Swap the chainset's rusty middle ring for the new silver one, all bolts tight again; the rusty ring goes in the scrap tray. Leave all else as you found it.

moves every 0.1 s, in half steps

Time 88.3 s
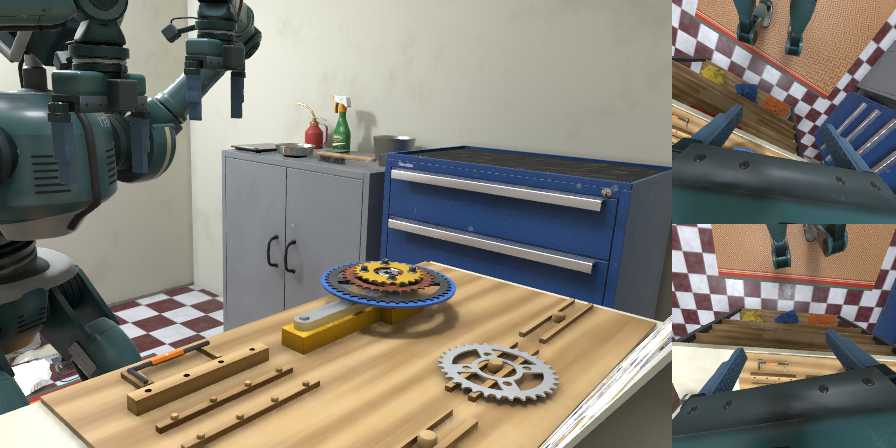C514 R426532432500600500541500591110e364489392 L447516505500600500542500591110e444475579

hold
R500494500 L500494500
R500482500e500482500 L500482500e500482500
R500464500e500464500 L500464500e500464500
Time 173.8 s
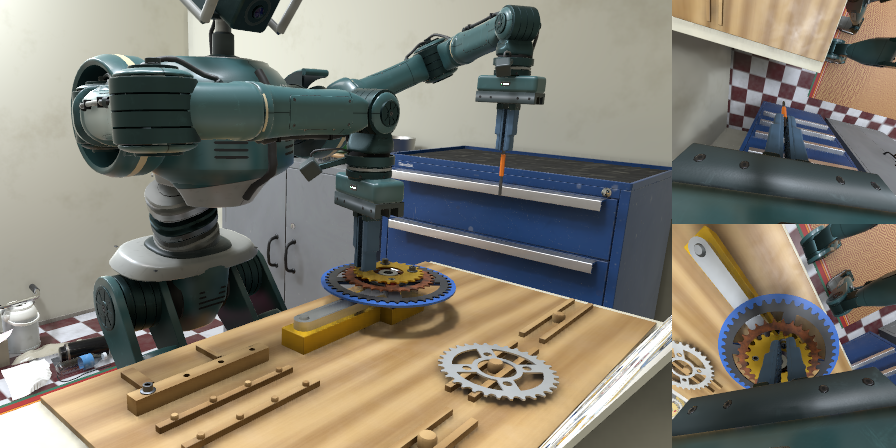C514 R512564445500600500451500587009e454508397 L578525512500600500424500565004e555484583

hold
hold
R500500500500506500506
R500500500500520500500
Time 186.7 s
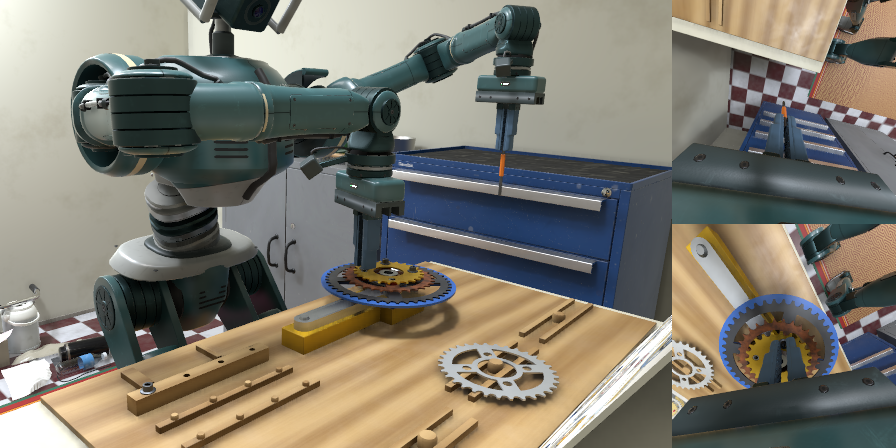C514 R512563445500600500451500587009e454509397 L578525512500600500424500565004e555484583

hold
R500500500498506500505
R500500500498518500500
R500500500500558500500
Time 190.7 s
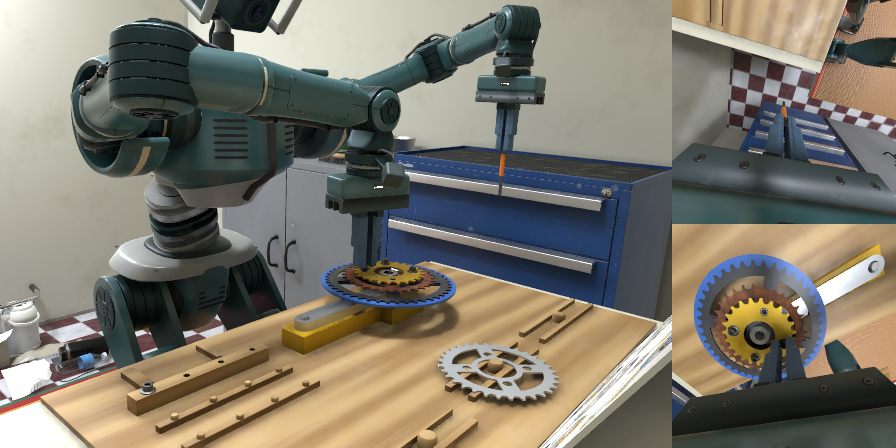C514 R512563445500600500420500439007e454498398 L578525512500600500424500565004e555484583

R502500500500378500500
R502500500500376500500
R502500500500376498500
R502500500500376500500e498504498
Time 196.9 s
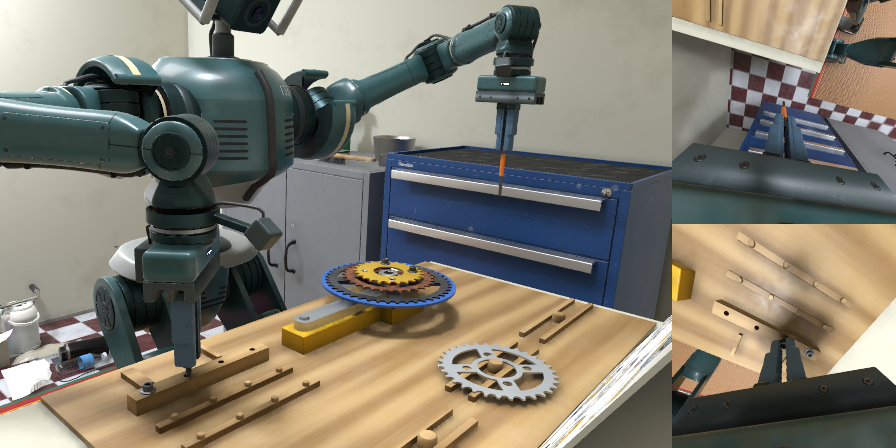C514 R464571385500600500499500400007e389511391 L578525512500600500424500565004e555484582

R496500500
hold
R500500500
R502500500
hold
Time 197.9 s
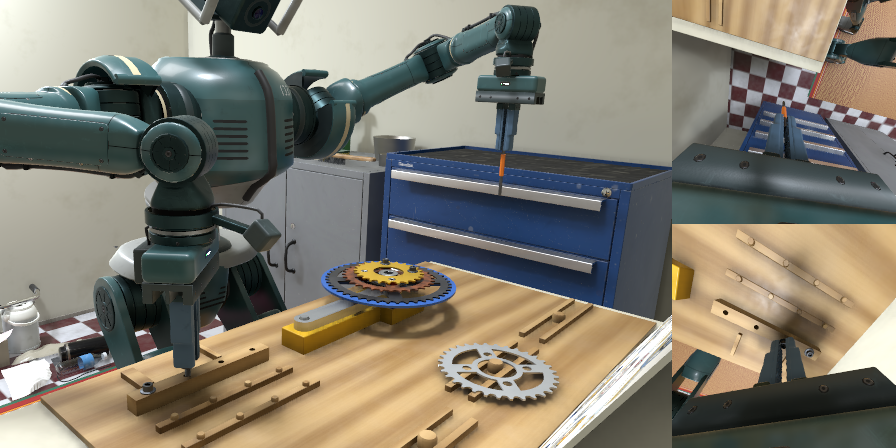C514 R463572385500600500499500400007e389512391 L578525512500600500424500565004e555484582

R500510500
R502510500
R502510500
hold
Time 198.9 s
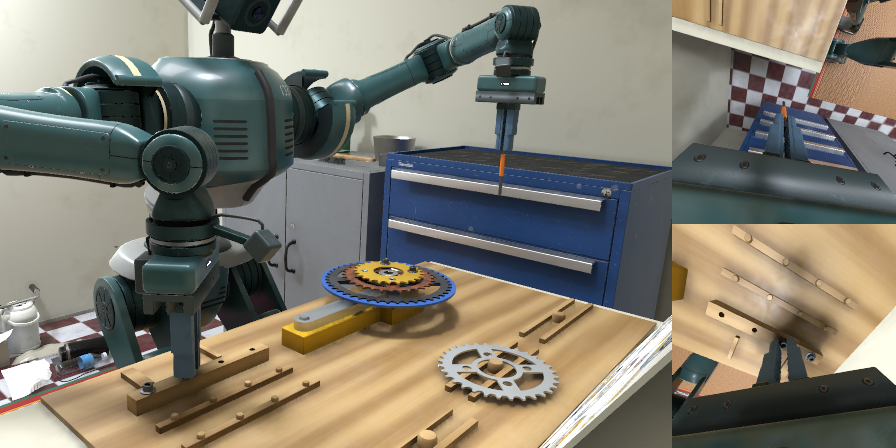C514 R464574385500600500499500400014e389512391 L578525512500600500424500565004e555484582

hold
hold
R500490500
R500474500
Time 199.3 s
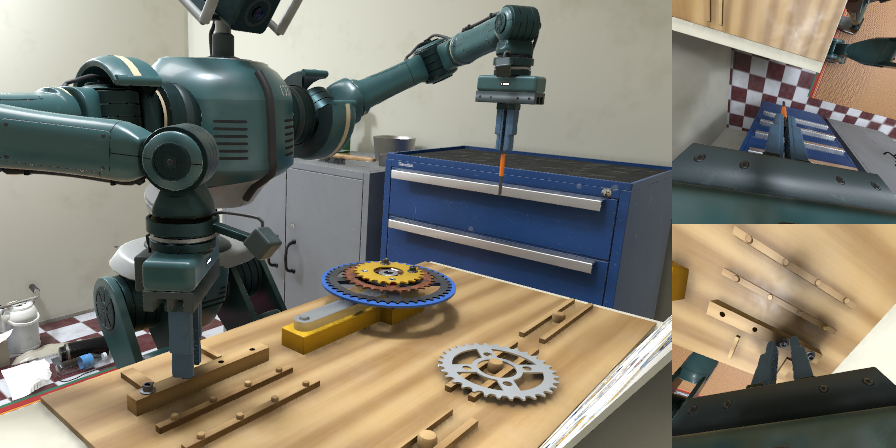C514 R464573385500600500499500400018e389512391 L578525512500600500424500565004e555484582

R504448504500516500500
R510422510502546500500
R528426526502566500500
R554456549500572500500
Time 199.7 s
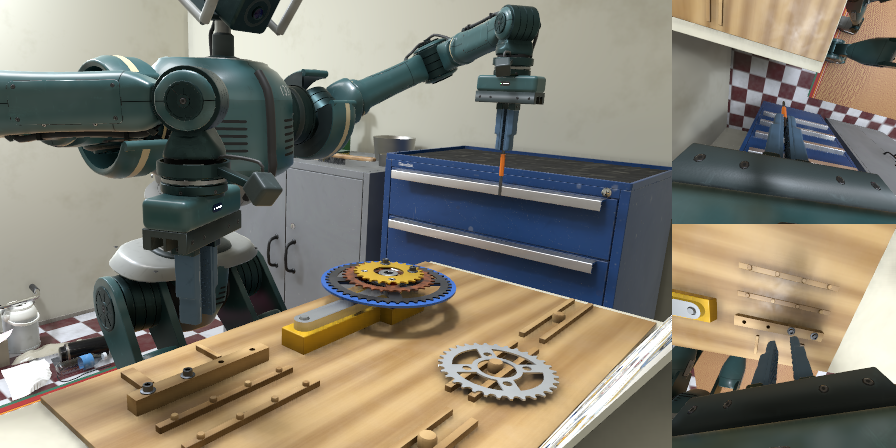C514 R468559388500600500465500406018e391509391 L578525512500600500424500565004e555484582

R571486567500570500500e574476483
R577498573500568500500
R579500573500568500500
R579502573502568500500
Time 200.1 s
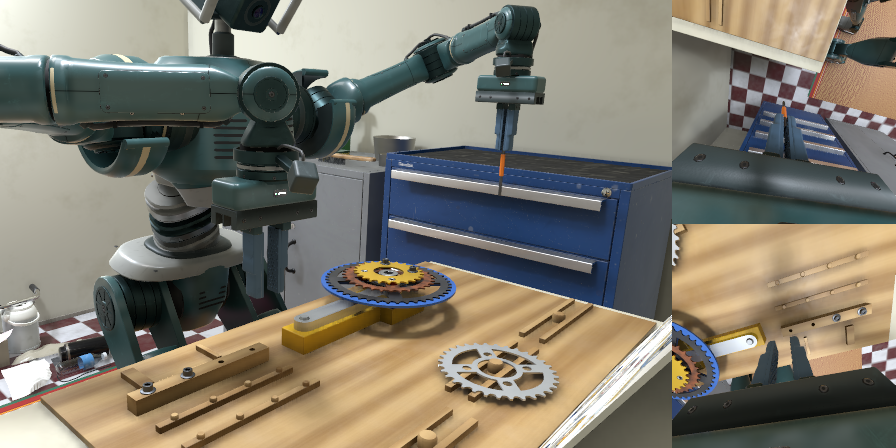C514 R482558402500600499429499429018e408505387 L578525512500600500424500565004e555484583

R579500573502568500500
R577500573500568498500
R577500573500568498500
R577500571500568500500e598482521
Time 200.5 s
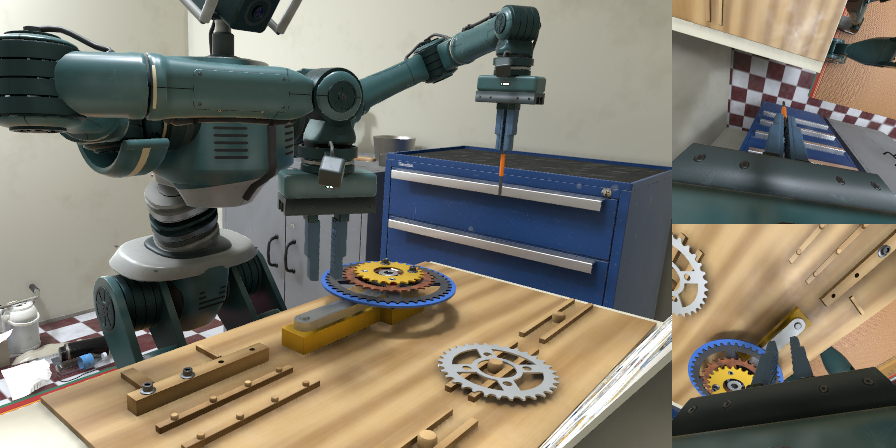C514 R500559419500600500403500477018e429502388 L578525512500600500424500565004e555484582

R579500573500568500500e600480529
R579498573500568498500e596484535
R577500573500568498500e592488541
R577500573502568498500
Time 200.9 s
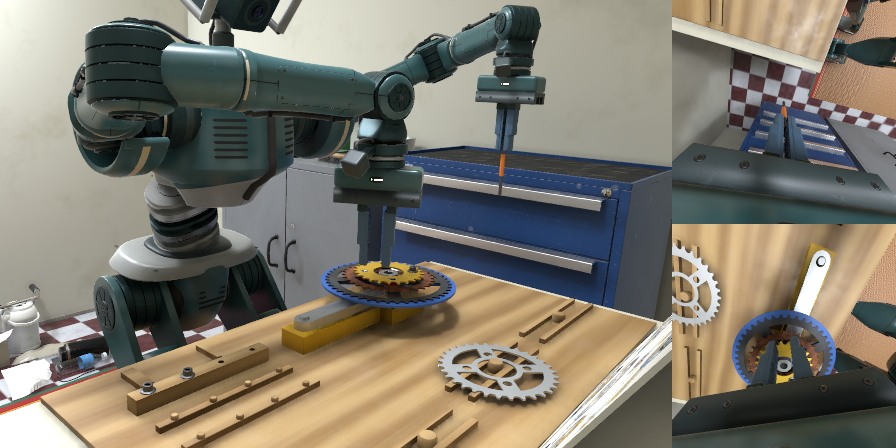C514 R517559434500600500403500525018e449499396 L578525512500600500424500565004e555484583

R575504569502568500500
R571514565500570500500
R554518549500554498500
R526514524500528498500
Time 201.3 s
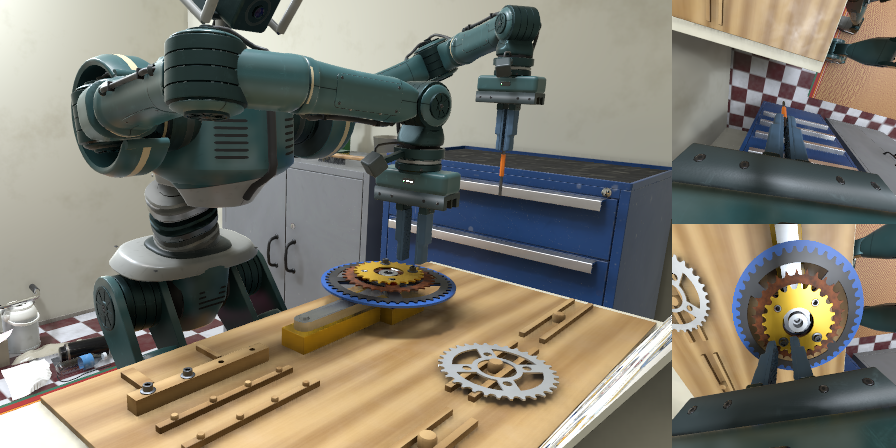C514 R529561446500600500422500563018e465499406 L578525512500600500424500565004e555484583

R506508504
hold
hold
hold
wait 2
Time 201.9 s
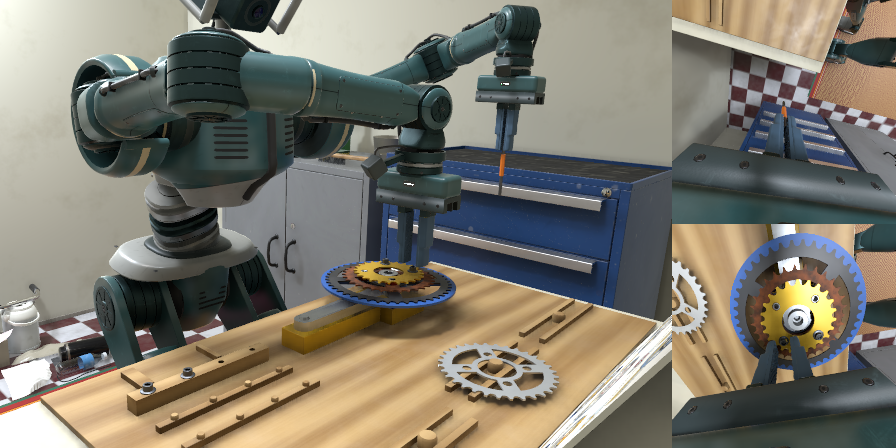C514 R530562446500600500423500564018e466499407 L578525512500600500424500565004e555484583

R500508500
R500514500
R500512500
hold
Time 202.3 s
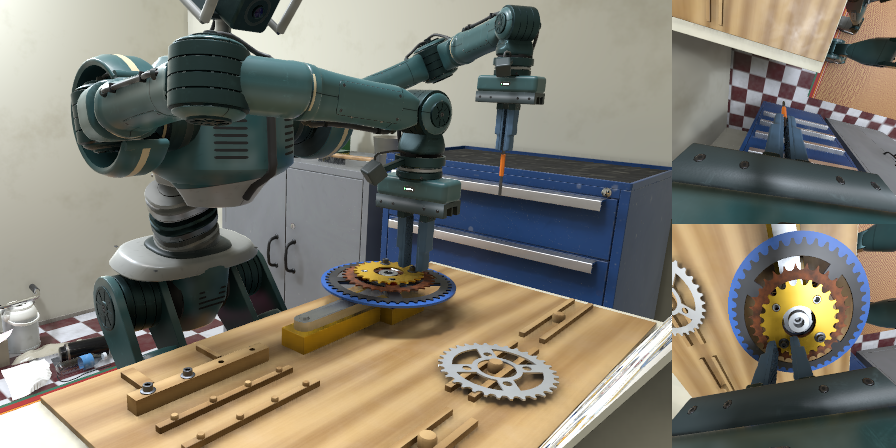C514 R530564446500600500423500564018e466500407 L578525512500600500424500565004e555484583

hold
hold
R500502500500450500489
R500502500500400500500
R500500500500378500500
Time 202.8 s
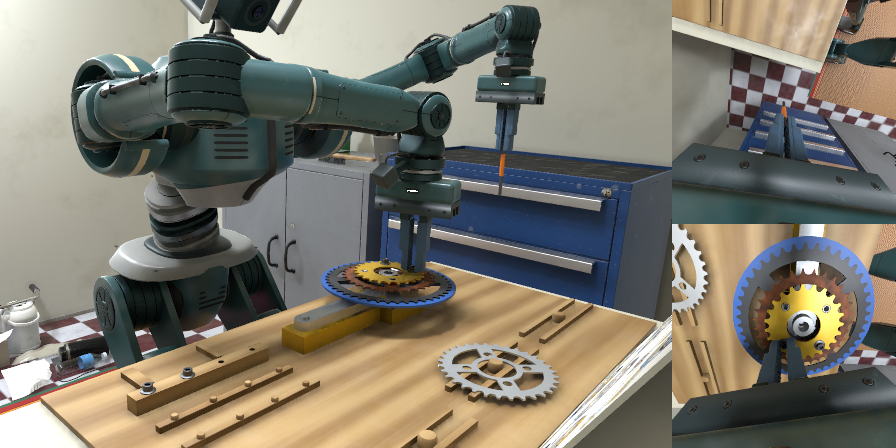C514 R530564446500600500406500534009e466501407 L578525512500600500424500565004e555484583

R500500500500378500500
R500500500500376500500
R500500500500376500497
R502500500498376500500
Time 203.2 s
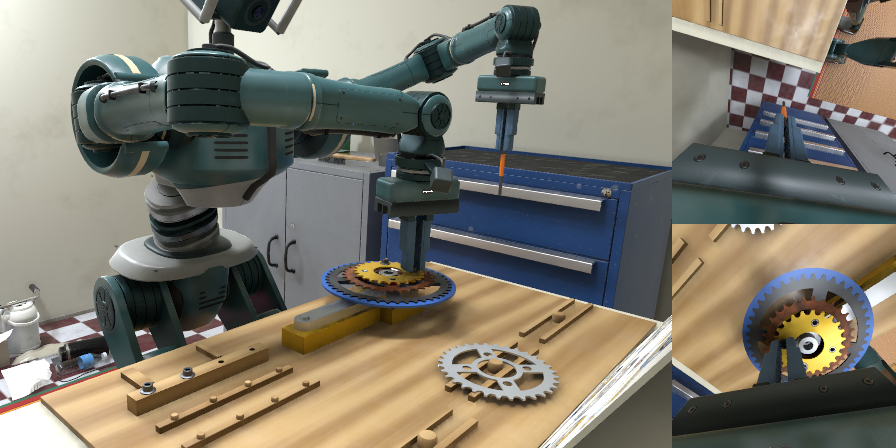C514 R529564446500600500414500449009e466504406 L578525512500600500424500565004e555484583

R502500500498376500500
R502500500500376500500
R502500500500378500500
R502500500500376500500
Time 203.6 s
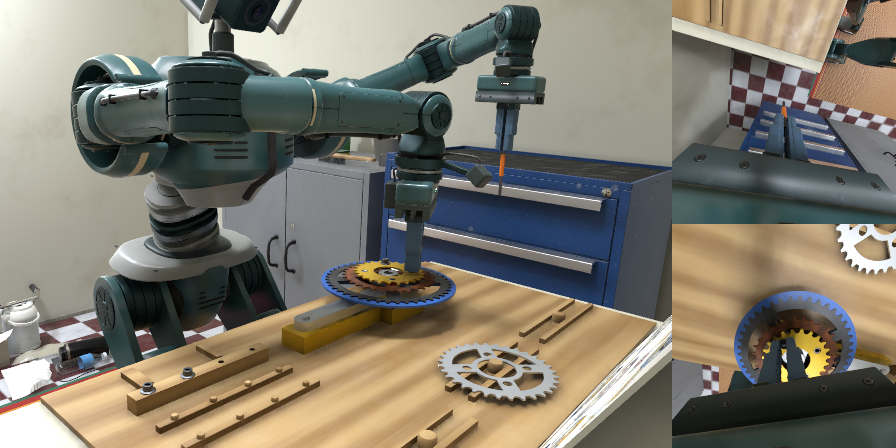C514 R529564446499600500486500401009e466506406 L578525512500600500424500565004e555484583

R502500502500376500500
R502500502500376500500
R502500502502376500500e500500500
R502500502502374500500
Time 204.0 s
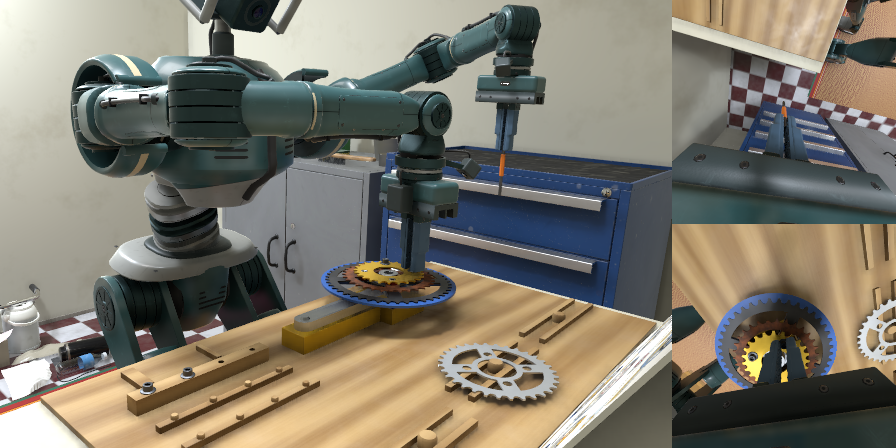C514 R529564446499600500568500427009e466507406 L578525512500600500424500565004e555484583

R502500502500376500500
R502500502500376500500
R502500502502376500500
R500500502502376500500
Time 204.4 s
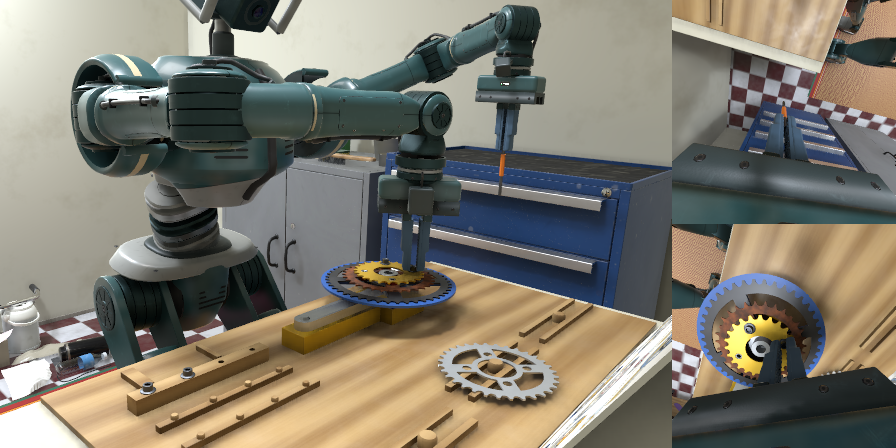C514 R530564446499600500600501508009e466508406 L578525512500600500424500565004e555484583

R500500502500376500500
R500500502500376500500
R500500502500376500500
R500500502500376500500
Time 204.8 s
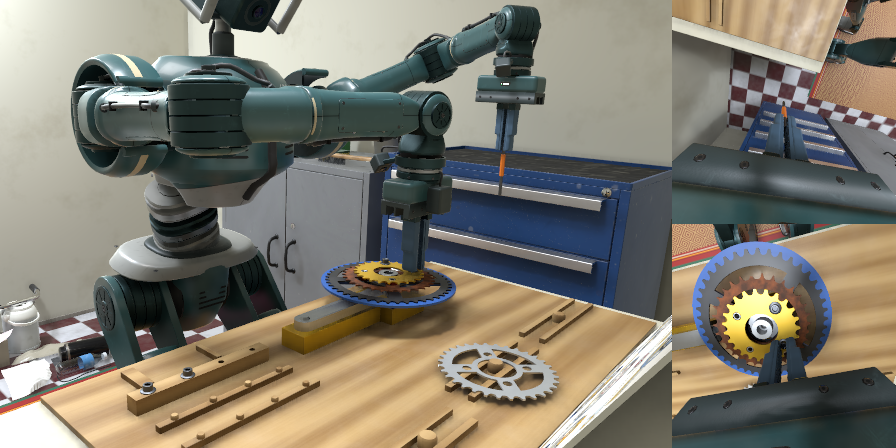C514 R530564446500600500556500583009e466509406 L578525512500600500424500565004e555484583

R500500502500376500500
R500500502500376502500
R500500502500384502500
R500500502500426500500
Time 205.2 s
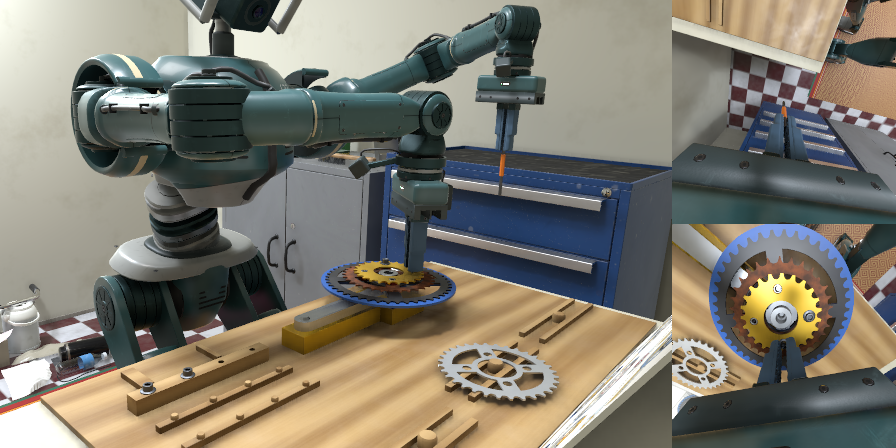C514 R530564446500600500472500596009e467510406 L578525512500600500424500565004e555484583

R500500500500472500500
hold
R500502500500500500500
R500500500500500500506
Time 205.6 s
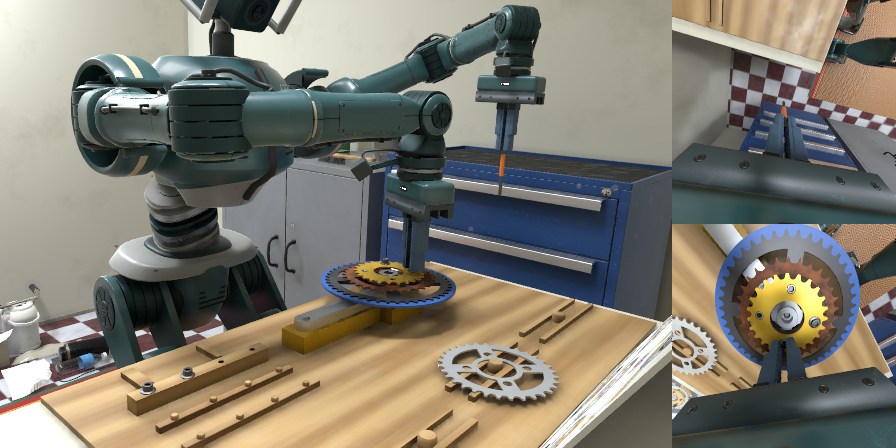C514 R530564446500600500461500592009e467510406 L578525512500600500424500565004e555484583

R500500500500506500500
R500500500500520500500
R500500500500558500500
R500500500500596500500e496492498
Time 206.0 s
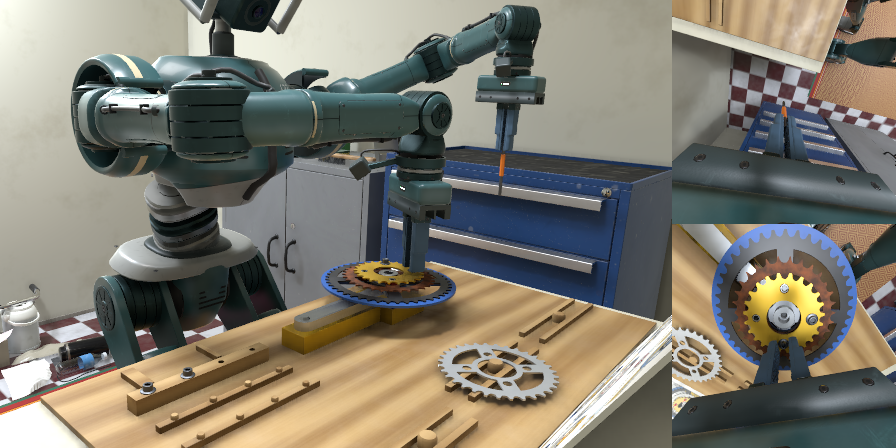C514 R530564446500600500479500598015e467510406 L578525512500600500424500565004e555484583

R500500500500618500500
R500500500500622498500
R500500500500622498500
R500500500502622500500
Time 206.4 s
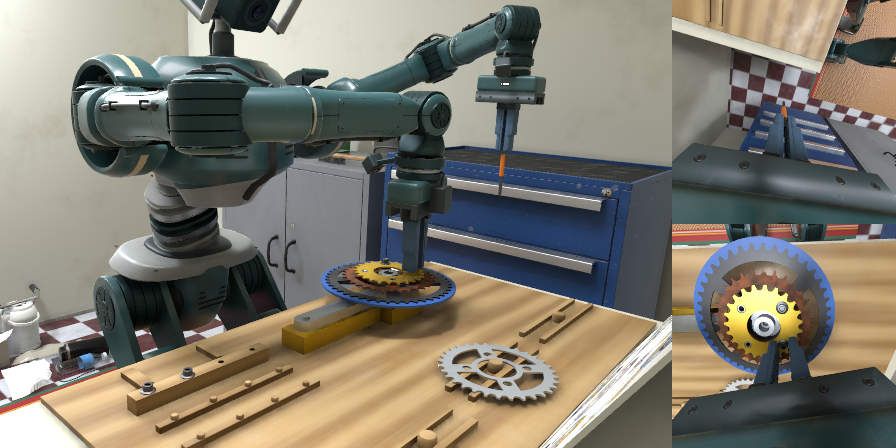C514 R530564446500600499560500580015e466509406 L578525512500600500424500565004e555484583

R500500500502624500500
R500502500500624500500
R500500500500622500500
R500500500500622500500
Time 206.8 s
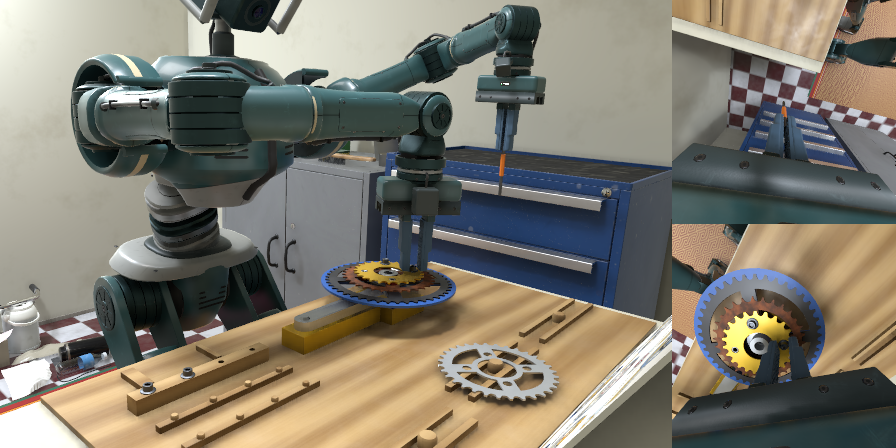C514 R530564446500600500600500504015e466509406 L578525512500600500424500565004e555484583

R500500500500622500500
R500500500500622498500e498486500
R500498500500624498500
R500498500500622500500
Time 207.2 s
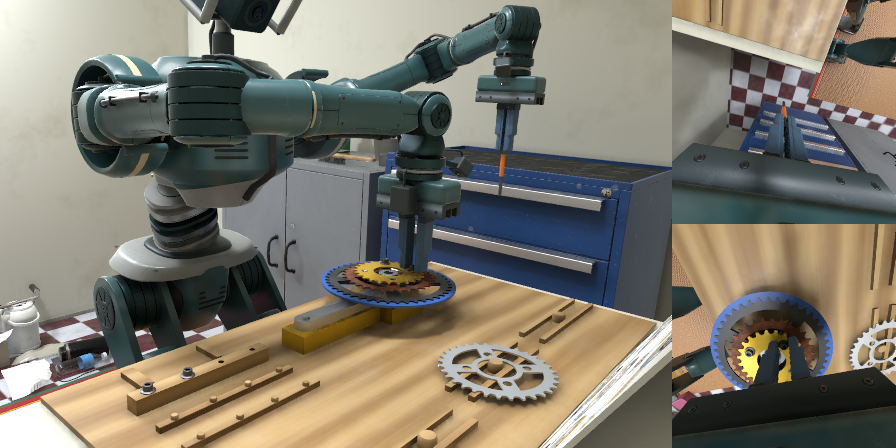C514 R530564446500600500566500425015e466506406 L578525512500600500424500565004e555484583

R500500500502622500500
R500500500500622500500
R500500500500624500500
R500500500500624500500
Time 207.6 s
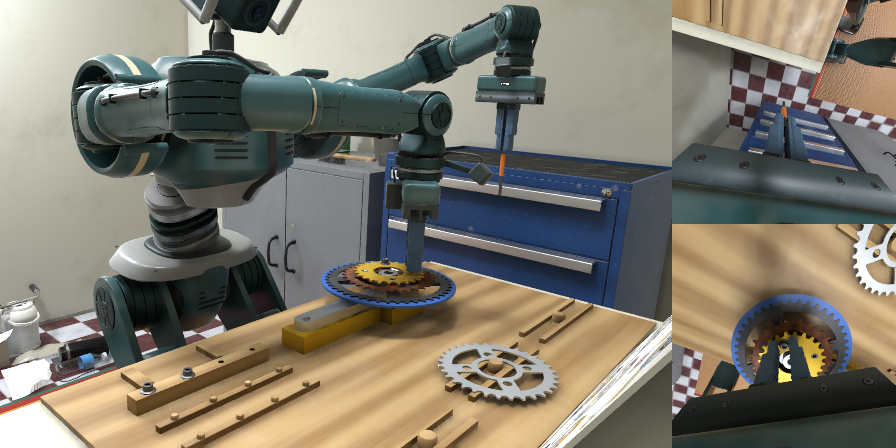C514 R530564446500600500484500401015e466505406 L578525512500600500424500565004e555484583

R500500500500622500500
R500500500500622500500
R500500500500622500500
R500500500500622500500
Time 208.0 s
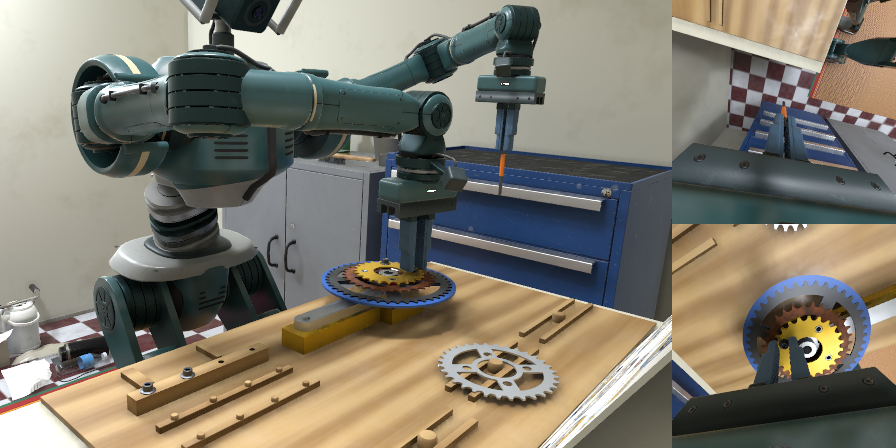C514 R530564446500600500414500450015e466504406 L578525512500600500424500565004e555484583

R500500500500624500500
R500500500500622500500
R500500500500622500500
R500500500500616500500
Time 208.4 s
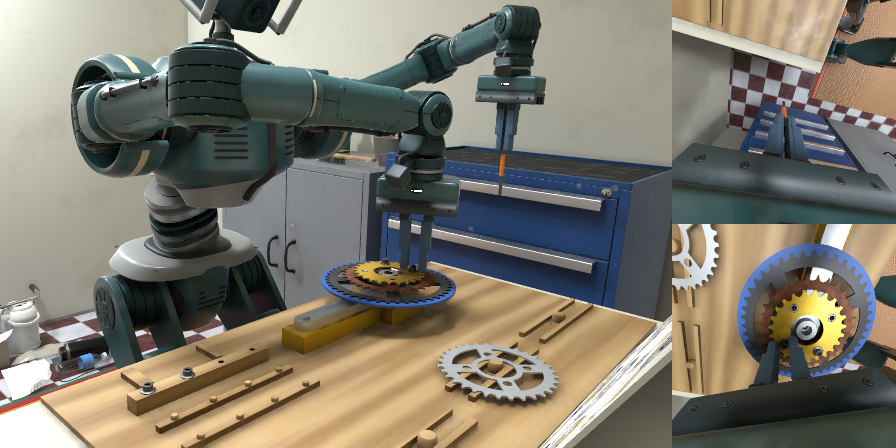C514 R530564446500600500407500536015e466502407 L578525512500600500424500565004e555484583

R500500500500574500500
hold
R500500500500504500500
hold
hold
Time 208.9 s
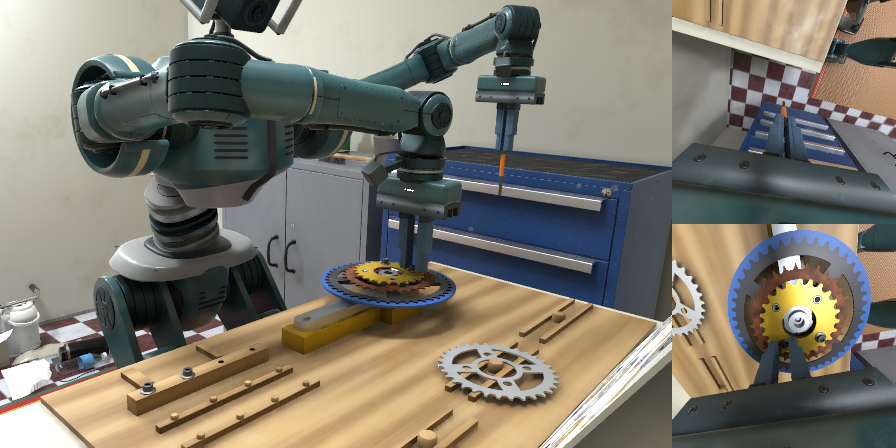C514 R530564446500600500423500564015e466501407 L578525512500600500424500565004e555484583

R500500500500450500493
R500500500500400500500
R500500500500378500500
R500500500500378500500
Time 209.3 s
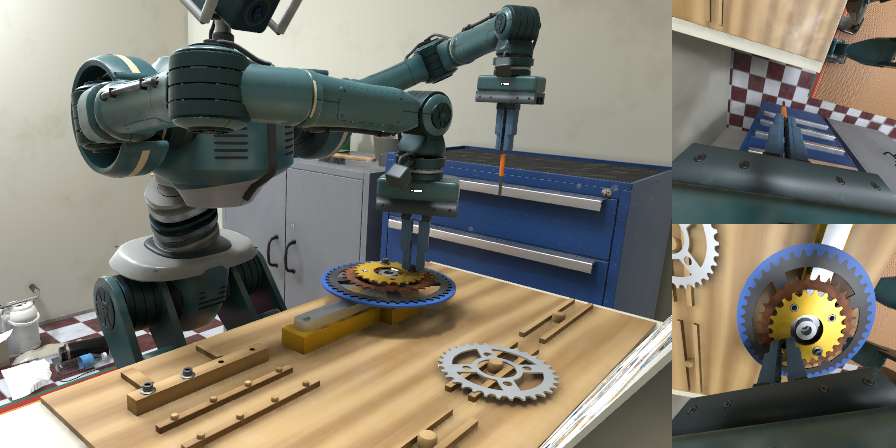C514 R530564446500600500401500513009e466503406 L578525512500600500424500565004e555484583

R500500500500376500500e498502498
R500500500500374500497
R502500500500376500500
R502500500500376500500
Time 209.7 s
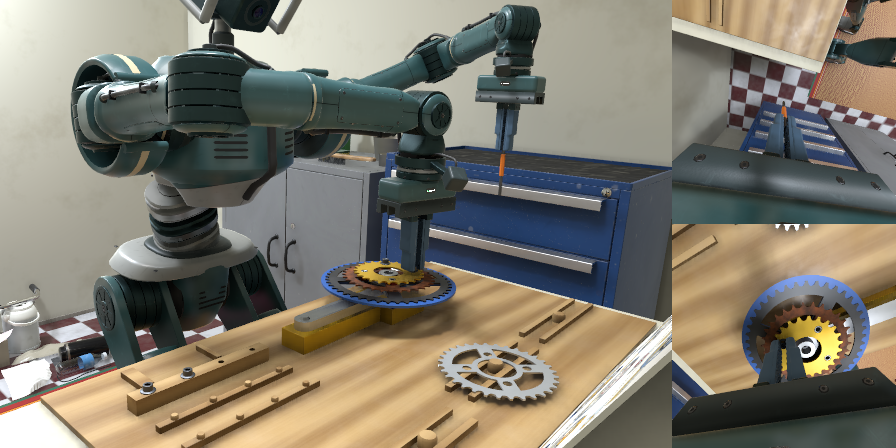C514 R529564446499600500428500431008e466504406 L578525512500600500424500565004e555484583

R502500500500376498500
R502500500500376498500
R502500500500376500500
R502500500500376500500
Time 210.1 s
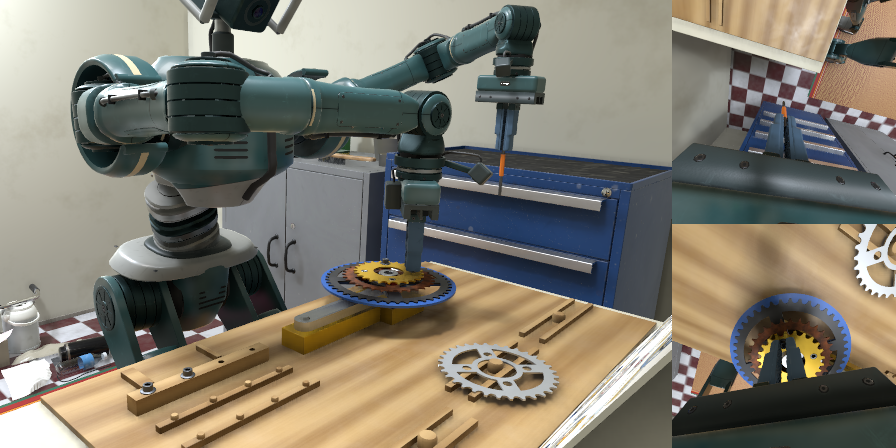C514 R529564446500600500509500400008e466506406 L578525512500600500424500565004e555484583

R502500502500376500500
R502500502500378498500
R502500502500376500500
R502500502500376500500
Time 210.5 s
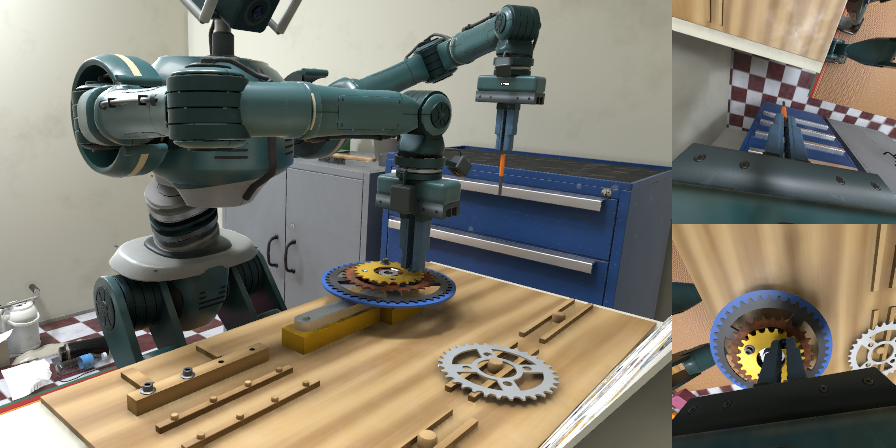C514 R529564446500600500583500444008e466508406 L578525512500600500424500565004e555484583

R502500502500376500500
R502500502502376500500
R500500502502376500500
R500500502500376500500
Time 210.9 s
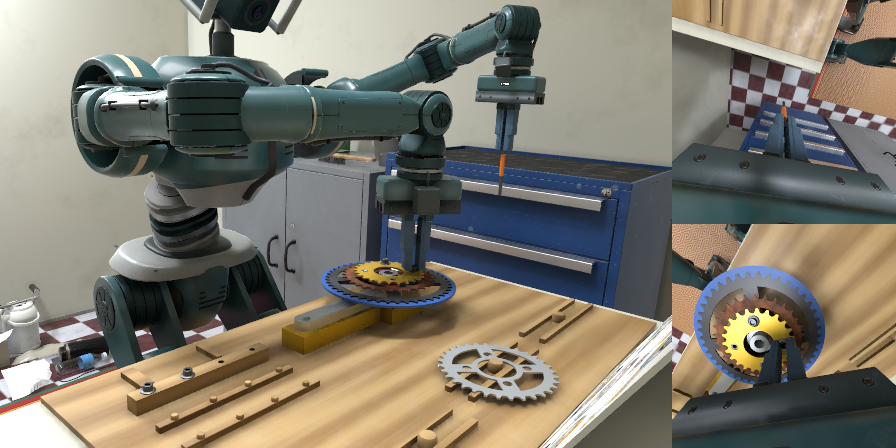C514 R530564446500600500595500530008e466509406 L578525512500600500424500565004e555484583

R500500502500376500500e500498500
R500500502500376500500
R500500502500376500500
R500500502500376502500
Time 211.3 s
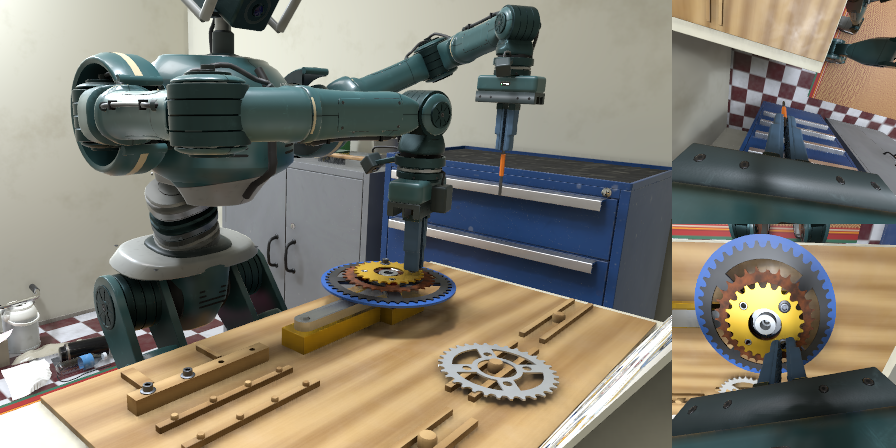C514 R530564446500600500546500589008e466509405 L578525512500600500424500565004e555483583

R500500502500376502500
R498500502500384500500
R498500502500426500500
R500500500500470500500
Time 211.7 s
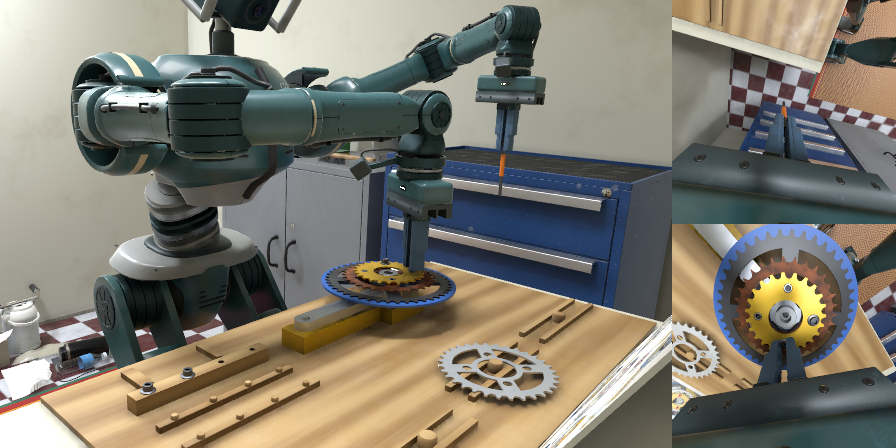C514 R530564446500600500462500593008e466510406 L578525512500600500424500565004e555483583

hold
hold
R500500500500508500506
R498500500500520500500
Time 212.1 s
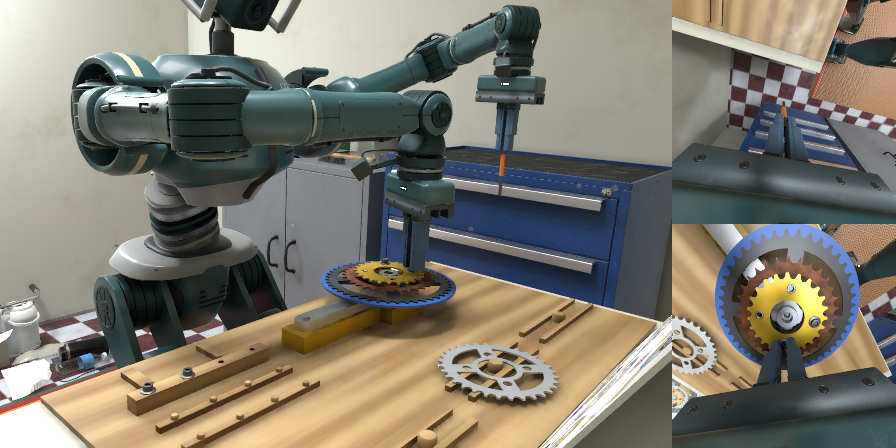C514 R530564446500600500462500592013e466510406 L578525512500600500424500565004e555483583

R500500500500558500500
R500500500500598500500
R500500500500618500500
R500500500500622500500
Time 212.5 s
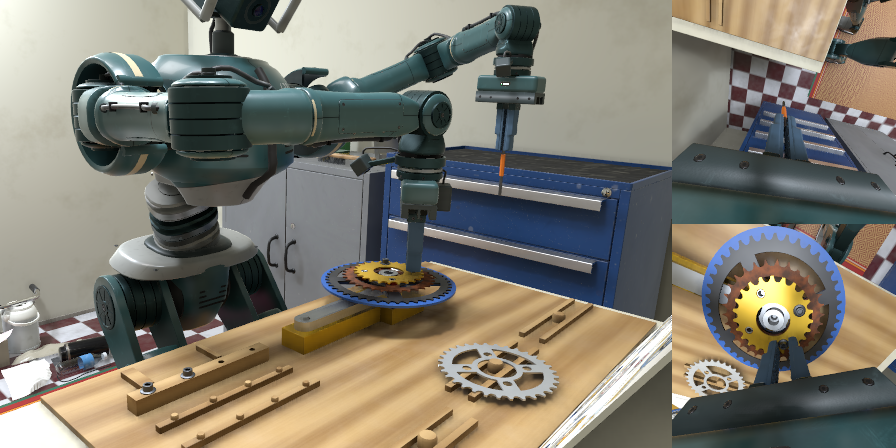C514 R530564446500600500520500598014e466510406 L578525512500600500424500565004e555483583

R500498500500622500500
R500500500500622500500e498488500
R500500500500622500500
R500500500500624498500
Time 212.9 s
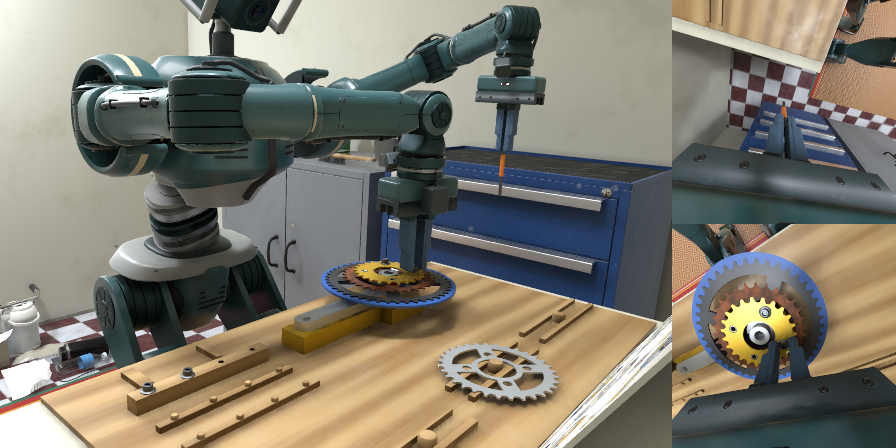C514 R530564446499600500589501546014e467508406 L578525512500600500424500565004e555484583

R500498500500622498500
R500500500500622500500
R500500500502622500500
R500500500502622500500
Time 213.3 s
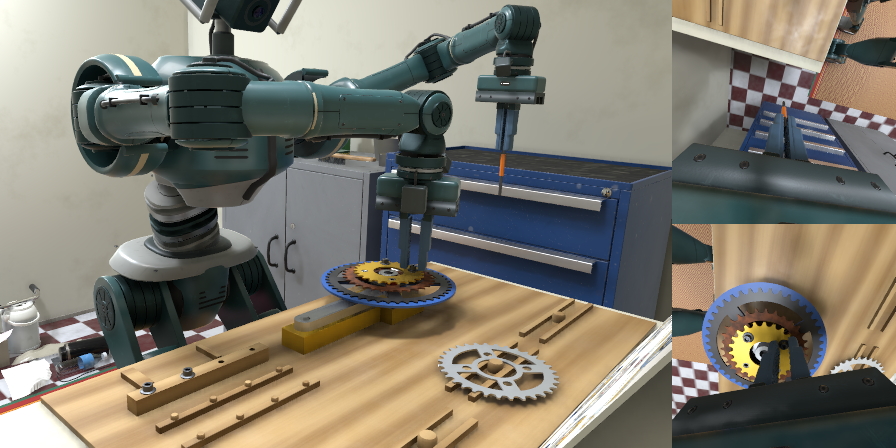C514 R530564446500600500592500461014e466507406 L578525512500600500424500565004e555484583

R500500500500622500500
R500500500500622500500
R500500500500622500500
R500500500500624500500
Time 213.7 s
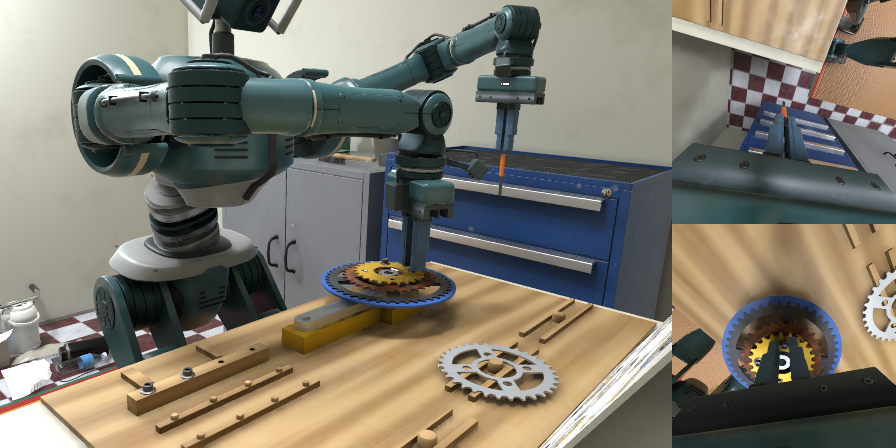C514 R530564446500600500528500404014e466506406 L578525512500600500424500565004e555484583

R500500500500624500500
R500500500500622500500
R500500500500622500500
R500500500500622500500
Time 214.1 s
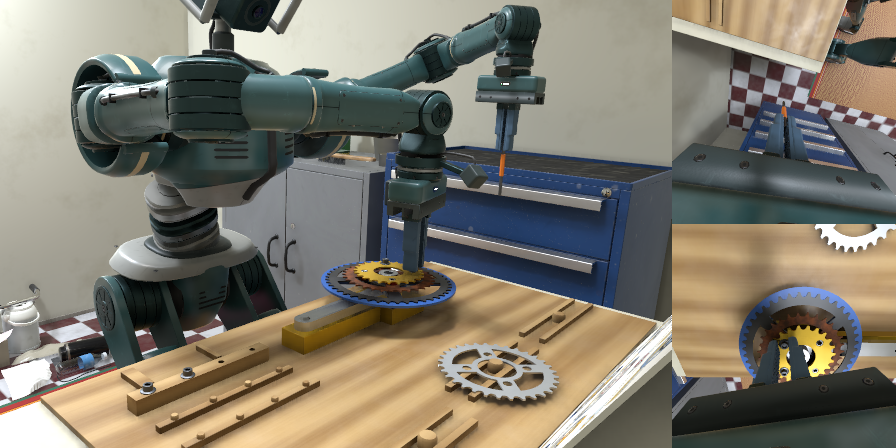C514 R530564446500600500443500418014e466505406 L578525512500600500424500565004e555484583

R500500500500622500500
R500500500500622500500e502484504
R500500500500622500500
R500500500500624500500
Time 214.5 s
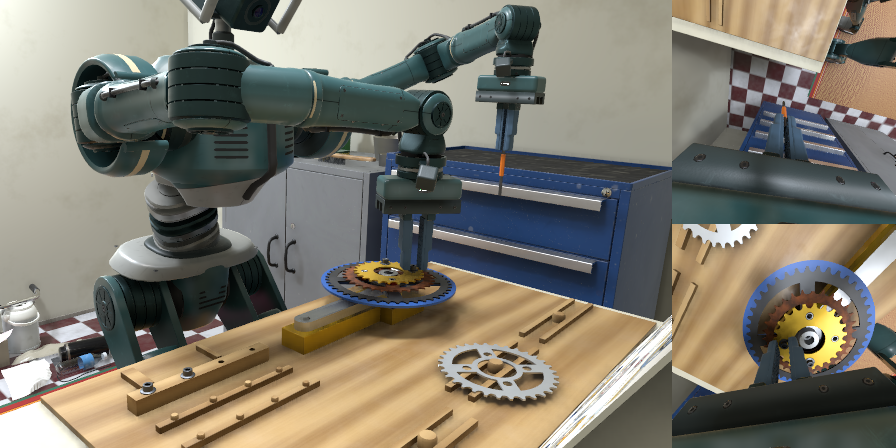C514 R530564446500600500400500492014e466502406 L578525512500600500424500565004e555484583

R500500500500622500500
R500500500500614500500
R500500500500574500500
hold
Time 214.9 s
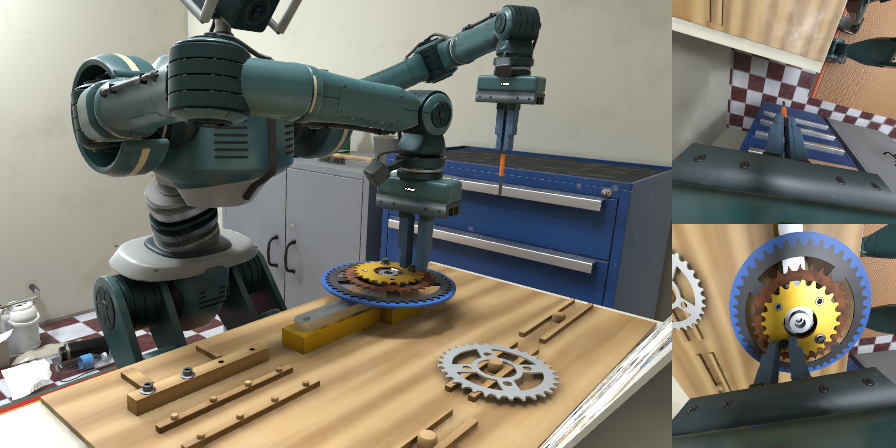C514 R530564446500600500422500562014e466501407 L578525512500600500424500565004e555484583

R500500500500504500500
hold
R500500500500492500493
R500500500500450500500
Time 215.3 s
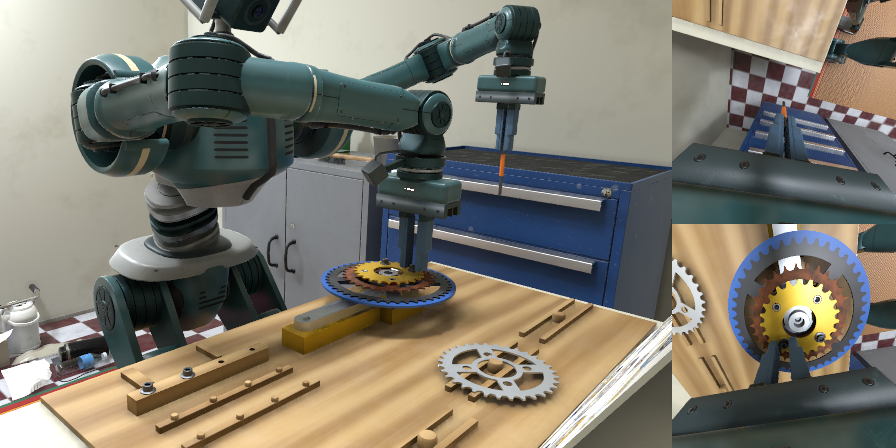C514 R530564446500600500422500562011e466501407 L578525512500600500424500565004e555484583

R500500500500404500500
R500500500500380500500
R500500500500378500500
R500500500500376500500
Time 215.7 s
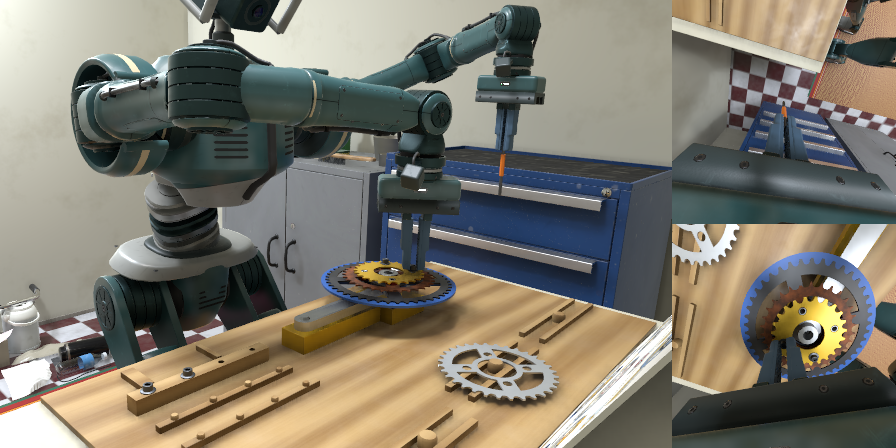C514 R530564446500600500400500491009e466503406 L578525512500600500424500565004e555484583

R500500500500376500500
R500500500500376500500
R502500500500376500500
R502500500500376500500
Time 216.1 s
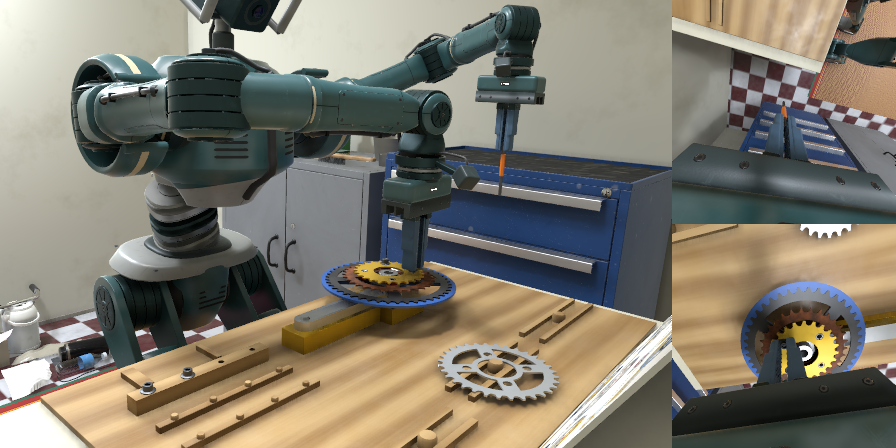C514 R529564446500600500445500416009e466505406 L578525512500600500424500565004e555484583

R502500500500376500500
R502500500500376498500
R502500500500376498500
R502500502500376500500
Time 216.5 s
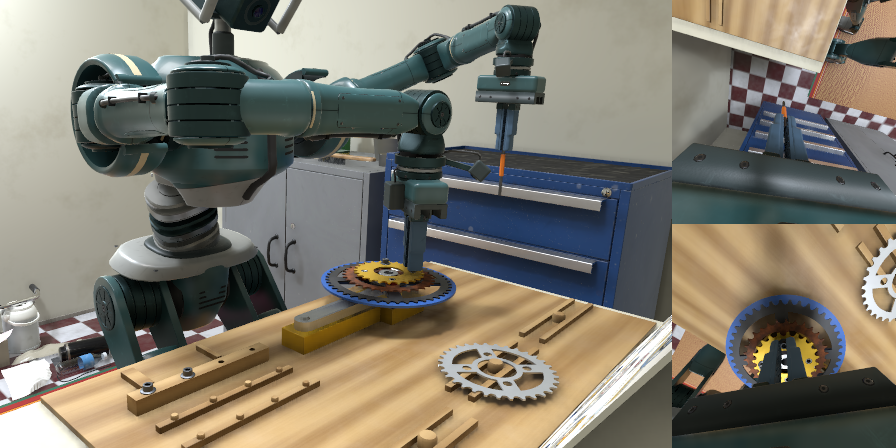C514 R529563446500600500531500405009e466507406 L578525512500600500424500565004e555484583

R502500502500376500500e502498502
R502500502500376500500
R502500502500376498500
R502500502500376500500
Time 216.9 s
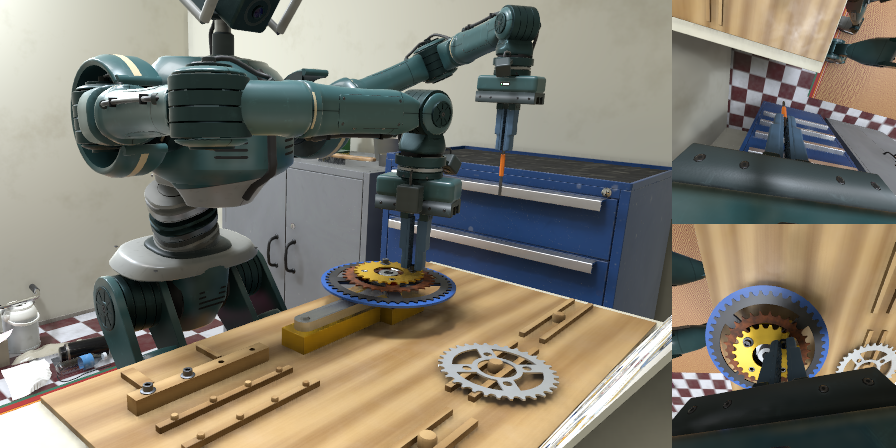C514 R530563446500600500594500465009e466507406 L578525512500600500424500565004e555484583

R500500502500376500500
R500500502500376500500
R500500502500376500500
R500500502500376500500
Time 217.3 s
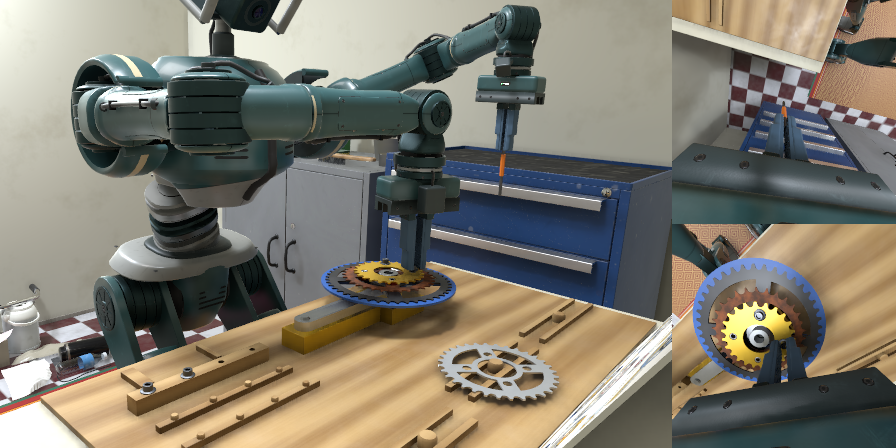C514 R530563446500600500591500541009e466509406 L578525512500600500424500565004e555484583

R500500502500376500500
R500500502500376502500
R500500502500376502500
R500500502500376502500
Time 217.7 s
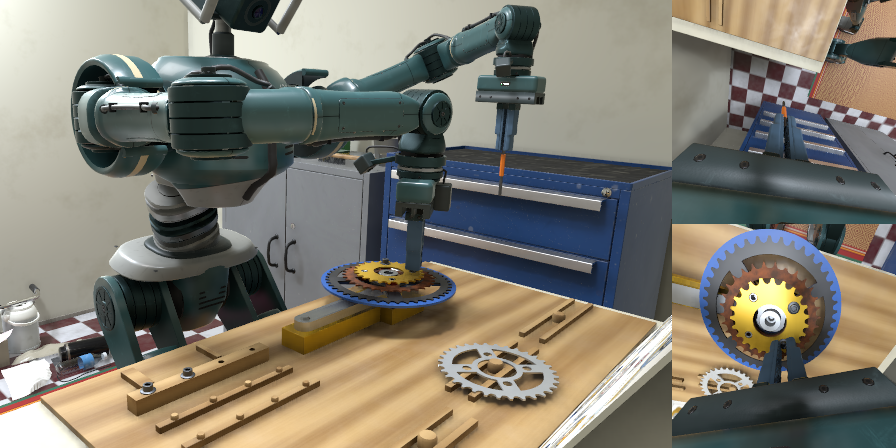C514 R530563446500600500514500599009e466510406 L578525512500600500424500565004e555484583

R500500502500384500500
R500500500500426500500
R500500500500472500500
hold
